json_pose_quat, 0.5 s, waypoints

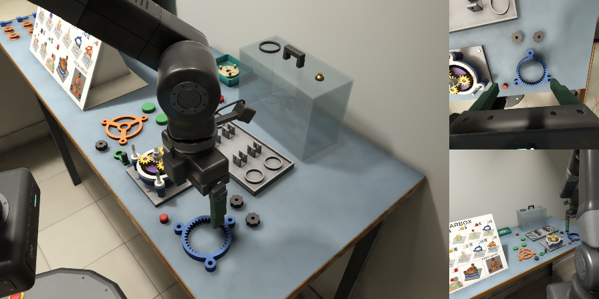R 480 -154 95, -1 1 -100, 33 -95 -1, 100. Base. Camera 407 -542 567, 22 70 -68, 95 -31 -1
{"arm": {"position": [0.480, -0.154, 0.095], "rotation": [0.005, -0.986, -0.166, 0.002], "gripper": 0.100}, "base": [0.000, 0.000, 0.000]}

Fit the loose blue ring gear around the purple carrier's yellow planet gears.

{"arm": {"position": [0.485, -0.174, 0.043], "rotation": [0.003, -0.983, -0.182, 0.002]}, "base": [-0.001, 0.000, 0.000]}
